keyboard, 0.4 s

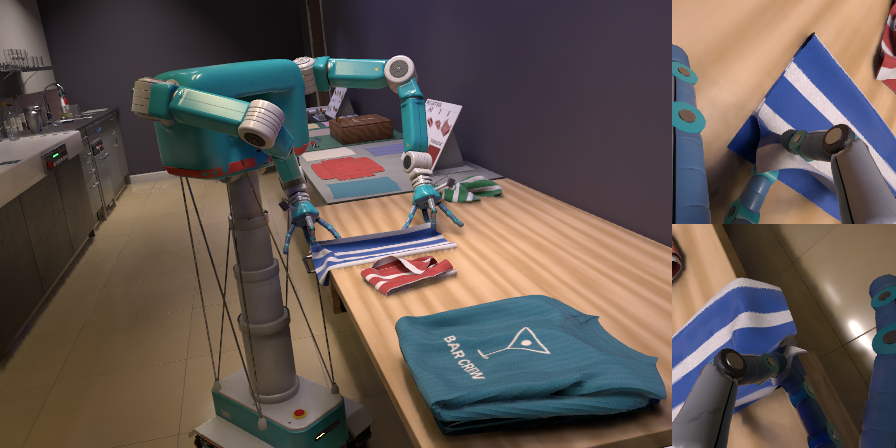R -118 524 1571, 21 74 -64, -23 67 70, 0, tips 0 -7 120, 78 0 121, 0 2 119, -77 0 121. L 218 526 1628, 7 75 -66, 17 -66 -73, 0, tips 0 6 119, 83 0 119, 0 -2 119, -84 0 118. Base. Camera 1357, -3 29 96, 99 11 0

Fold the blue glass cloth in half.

R> z36 thumb 0 -27 11 index 10 0 -7 middle 0 36 17 ring -13 0 -9 L> z36 thumb 0 26 11 index 7 0 -5 middle 0 -35 17 ring -7 0 -5
